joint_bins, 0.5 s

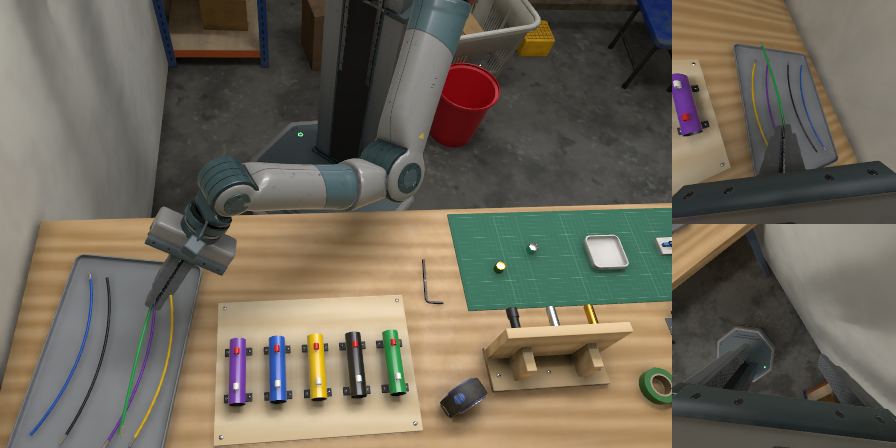R joints -27 126 27 139 109 -63 62, 392 -322 290, 0 0 -100, 0 -100 0, 128. L joints 38 15 -26 91 -156 81 60, 787 159 91, 59 -19 -78, 38 -79 48, 4. Torso joints 753. Camera 932 561 942, -46 -25 -85, -59 81 8

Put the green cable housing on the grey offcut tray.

128 128 128 128 127 128 128 255 145 124 98 87 136 100 141 0 129
